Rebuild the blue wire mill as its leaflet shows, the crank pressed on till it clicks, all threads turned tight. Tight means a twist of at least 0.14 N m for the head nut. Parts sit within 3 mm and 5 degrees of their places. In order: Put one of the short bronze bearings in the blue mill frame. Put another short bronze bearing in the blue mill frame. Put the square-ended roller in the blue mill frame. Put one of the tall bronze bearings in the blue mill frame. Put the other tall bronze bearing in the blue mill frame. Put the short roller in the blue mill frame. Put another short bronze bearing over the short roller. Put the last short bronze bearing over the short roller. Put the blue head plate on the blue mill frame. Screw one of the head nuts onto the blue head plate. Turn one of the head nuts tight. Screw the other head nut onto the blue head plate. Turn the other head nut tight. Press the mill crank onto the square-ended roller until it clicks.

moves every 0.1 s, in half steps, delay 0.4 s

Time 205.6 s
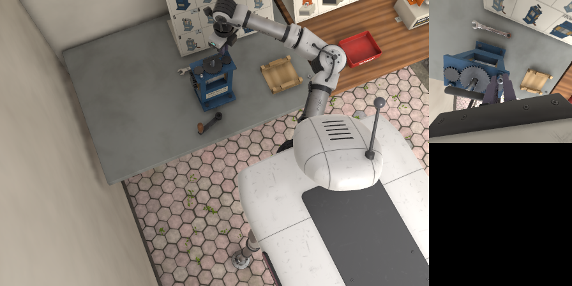C571 R501840457499600501562500579011e583800422

R500500500500500500500
hold
hold
hold
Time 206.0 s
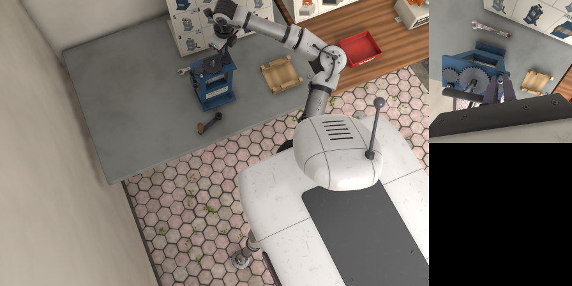C571 R501840457499600501562500579011e584800422

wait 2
R500500500500548500500
R500500500500596500500
R500500500500622500500
R500500500502622500500
R500500500502622498500
R500500500502622498500
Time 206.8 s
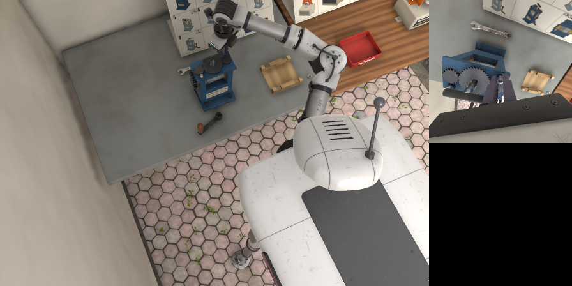C571 R501840457499600501570500572011e584800422

R500500500502624498500
R500500500502624498500
R500500500502622498500
R500500500502622498500
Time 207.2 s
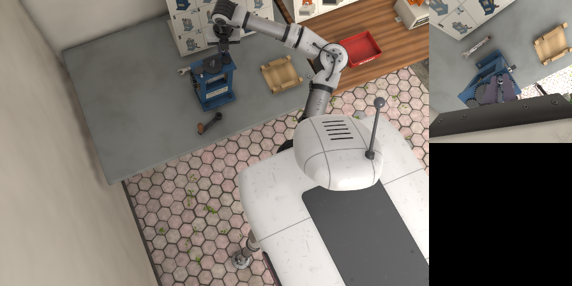C571 R501841457500600502599500484011e583793420

R500500500502622498500e494488497
R500500500502624498500
R500500500502624498500e496490498
R500500500502622498500e500504502
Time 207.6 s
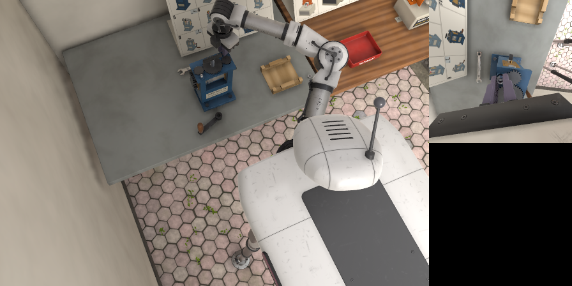C571 R501841457502600501561500420011e582789419

R500500502502622500500
R500500502502622500500e500492496
R500500502502624498500e502504500
R500500502502624498500
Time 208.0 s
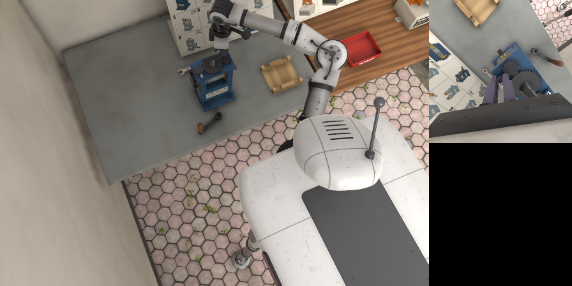C571 R501841457502600499468500405011e581787419

R500500500502624498500e504500498
R500500500504622498500e506502499
R500500500504622498500
R500500500502624498500e506504499
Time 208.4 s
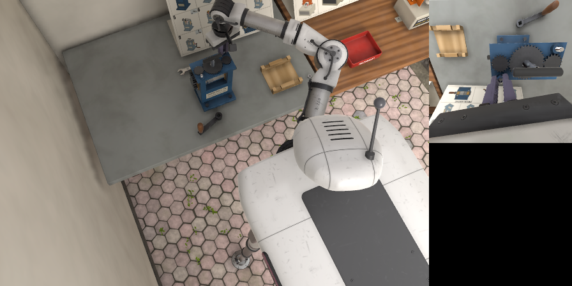C571 R501841457501600498407500463011e582787419

R500500500502624500500
R500500500502622500500e506508501
R500500500502622500500e506502499
R500500500500616500510
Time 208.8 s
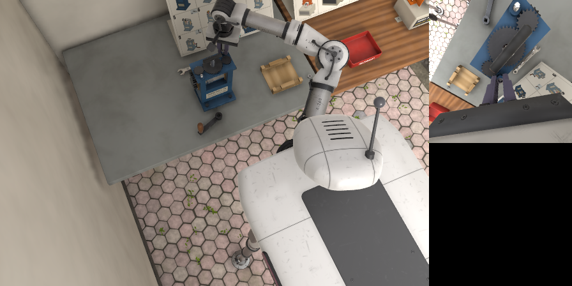C571 R501841457500600498407500536011e583787418

R500500500500576500509
R500500500500532500500
hold
hold
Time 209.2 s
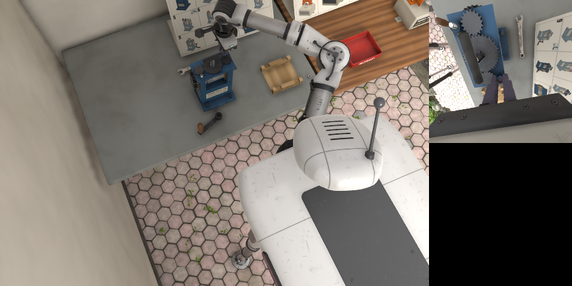C571 R501841457498600500477500597011e584787418

hold
hold
hold
R500500500500452500500
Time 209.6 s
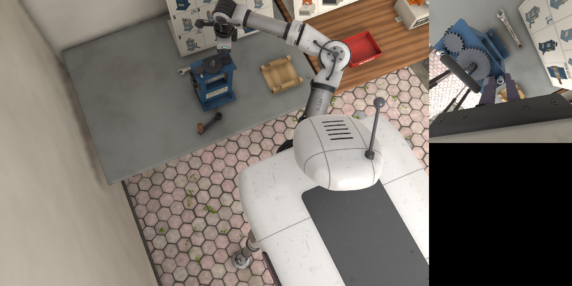C571 R501841457498600500501500600020e584786418

R500500500500404498500
R500500500500378498500
R500500502500376498500
R500500500500376500500
R500500500500376500500e497532512
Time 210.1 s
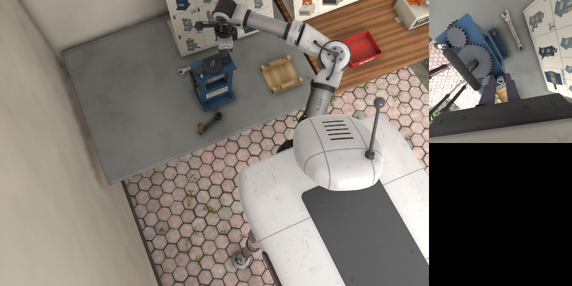C571 R501841457498600500480500598020e584786418

R498500500500376500500
R498500500500376500500
R500500500500376500500
R500500500500376500500
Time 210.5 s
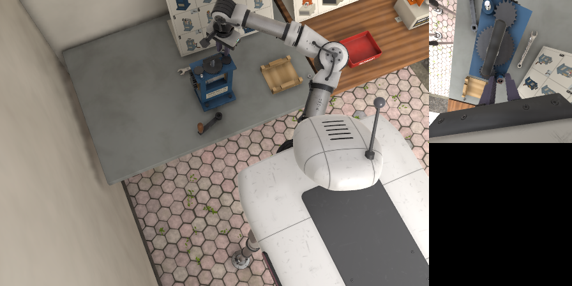C571 R501841457500600499408500538020e583794421

R500500500500376500500e500500500
R500500500498376500500
R500500500498376500500
R500500500498376502500e500506502
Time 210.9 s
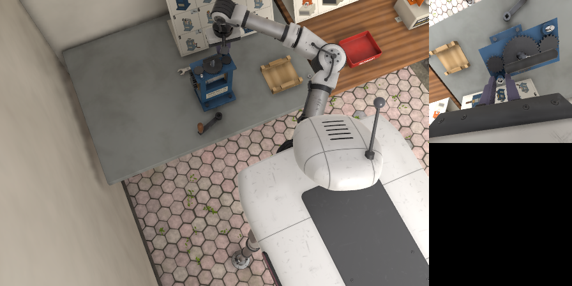C571 R501841457500600500407500464020e583797422

R500500500500376502500e502486496
R502500500500376500500
R500500500500376500500
R500500500498376500500e500496498
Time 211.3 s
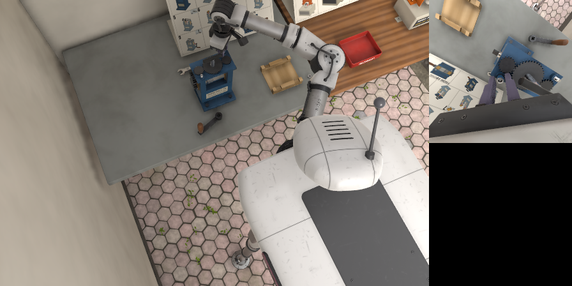C571 R501841457500600499479500402020e582799422

R500500500498376500500
R500498498500376500500e500500500
R498500500498376500500
R500502500498376500500e502488496
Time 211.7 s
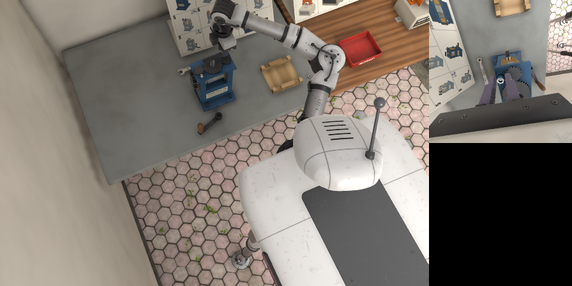C571 R501841457500600500552500415020e583799422

R500502500498376500500
R502498500500384500479
R500500500500424500500
R500502500500468500500
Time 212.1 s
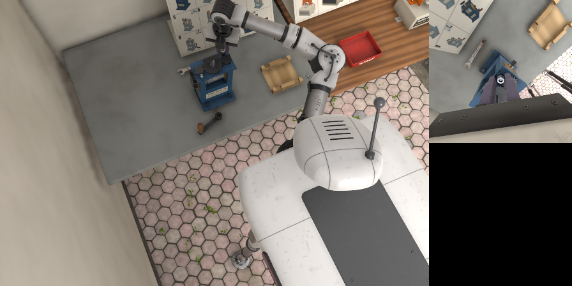C571 R501841457501600500600499496020e583798422

R500500500
hold
hold
hold
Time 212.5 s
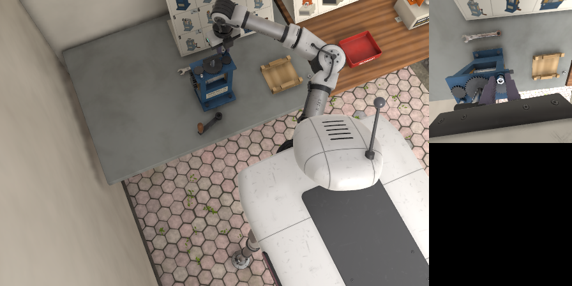C571 R501841457501600500587499549017e583799422

hold
R500498500500548500500
R500500500500598500500
R500500500500622500500
R500500500502624500500
R500500500502624500500
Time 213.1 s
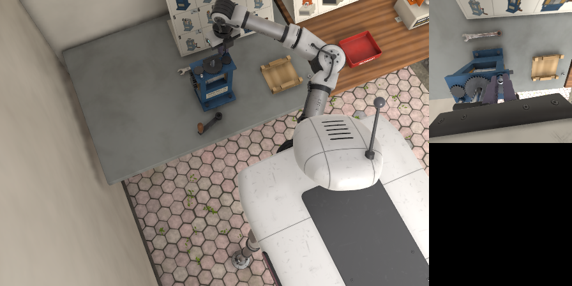C571 R501841457501600500588499548011e583799422

R498500500502624500500
R498500500502624500500
R498500500502624500500e497462488
R500500500502624498500
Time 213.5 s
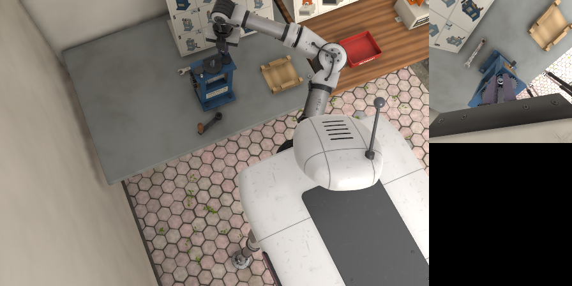C571 R501841457501600500594499466011e583795421

R500500500502624498500e499484494
R500500500502624498500e500500500
R498500500502624500500
R498500500502624500500e500502502
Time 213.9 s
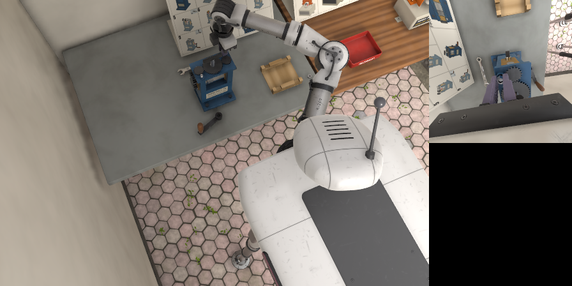C571 R501841457500600500524499403011e583787419

R498500500502624498500
R498500500502624498500e500506502
R500500500502624500500e500506502
R500500500502624500500
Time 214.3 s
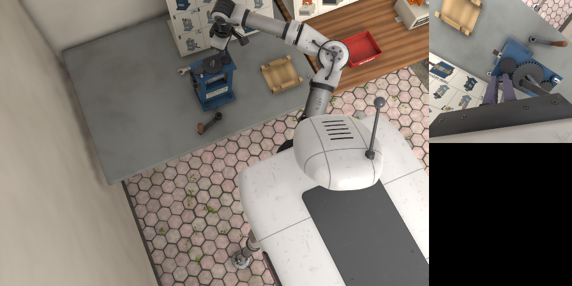C571 R501841457500600499450500413011e583787418

R500500500502624498500e502502500
R500500500500624498500
R500500500500624500500e500504502
R500500500502624498500e500502500
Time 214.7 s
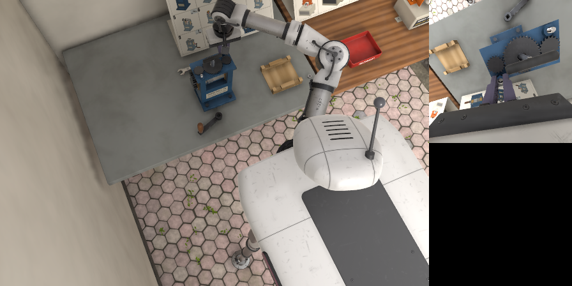C571 R501841457500600500400500493011e583787418

R500500500500624498500
R500500500500624498500
R500500500500618498510
R500500500500576500509
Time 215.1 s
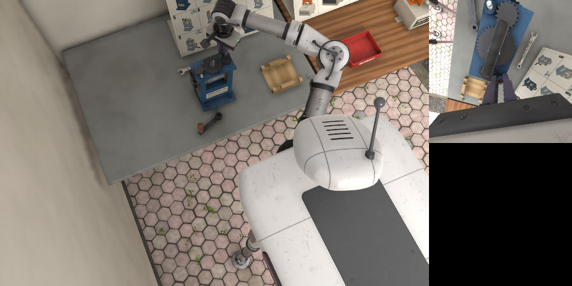C571 R501841457499600500423500564011e583787418

R500500500500532500500
hold
hold
hold
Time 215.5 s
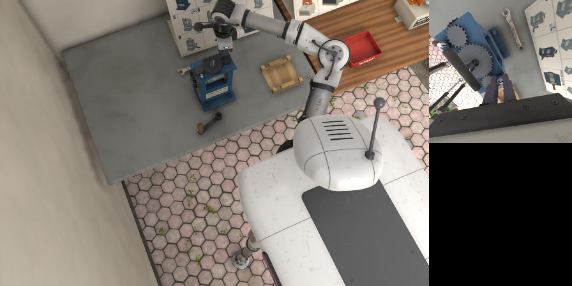C571 R501841457500600500499500600011e582783417

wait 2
R500500500500450500500
R500500500500402500500
R500500500500378500500
R500500500500376500500e503538514
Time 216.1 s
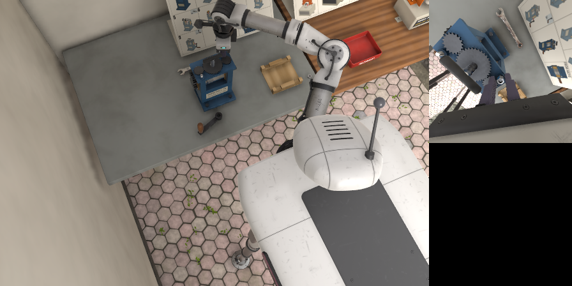C571 R501841457500600500502500600020e582782416

R500500500500376500500
R500500500498376500500
R500500500500376500500
R498500500500376500500
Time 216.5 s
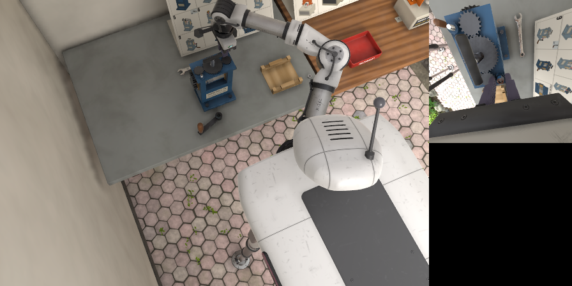C571 R501841457500600500441500581020e583788419

R500500500500376500500
R498500500498376500500
R500500500498376500500
R500500500500376500500
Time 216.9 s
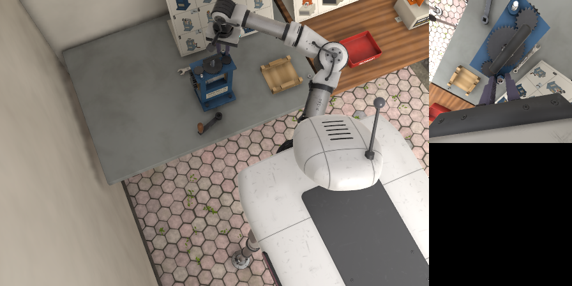C571 R501841457500600500400500506020e583794421

R500500500500376502500e504498498
R500502500498376500500
R500500500498376500500
R500500500500376500500e500502500
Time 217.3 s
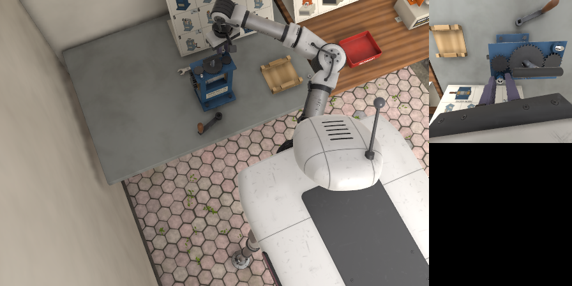C571 R501841457500600499423500436020e583798422

R500500500500376502500e502490496
R500500500500376500500
R500500500498376500500
R500500500498376500500e500498500
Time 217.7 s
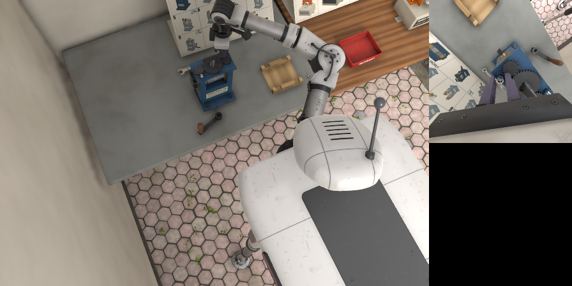C571 R501841457501600499511499401020e583799422

R500500500498376500500e502488496
R500498500500376500500
R500500500500376500500
R500502500498384500479e502494498
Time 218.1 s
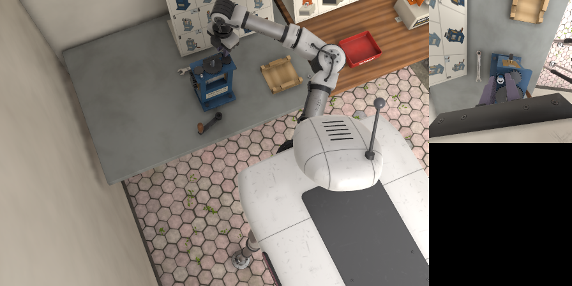C571 R501841457501600500577500436020e583799422

R500502500498424500500
R500498500500468500500
R500500500
hold
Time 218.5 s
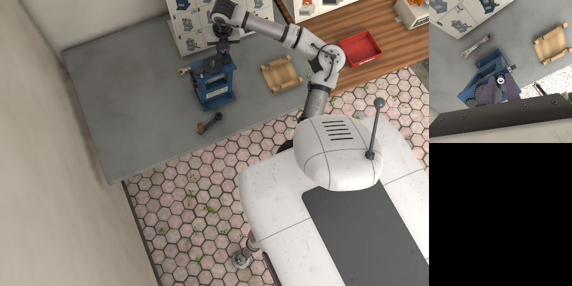C571 R501841457500600501598499517020e583799422

hold
hold
hold
R500500500500550500500
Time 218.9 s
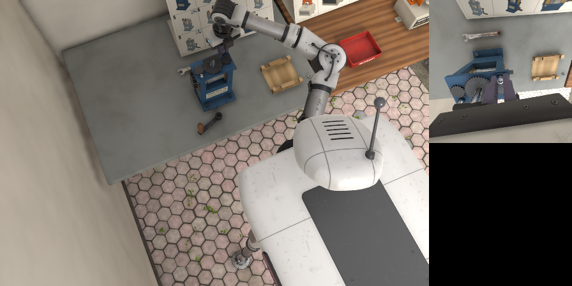C571 R501841457501600500587499549011e583798422

R500500500500598500500e501474492
R500500500502622500500
R500500500502624500500
R498500500502624500500
R500500500500624498500
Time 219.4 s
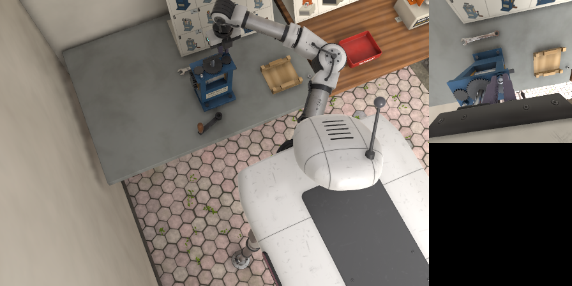C571 R501841457501600500596499529011e583797422

R500500500500624500500
R500500500502624498500e498486496
R498500500502624498500e498496500
R498500500502624498500
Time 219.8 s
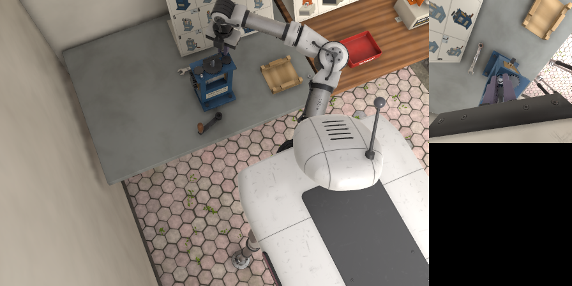C571 R501841457500600500584500446011e583791420

R498500500500624500500e500502500
R498500500502624500500
R500500500502624500500e500502500
R500500500502624500500e502506502
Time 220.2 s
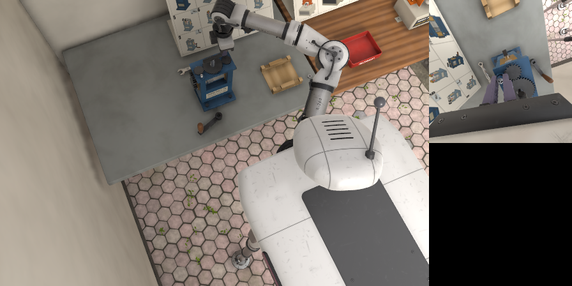C571 R501841457501600500513500401011e583788419

R498500500500624500500
R498500500500624498500e498502502
R500500500502624498500e500500500
R500500500502624498500e500500500
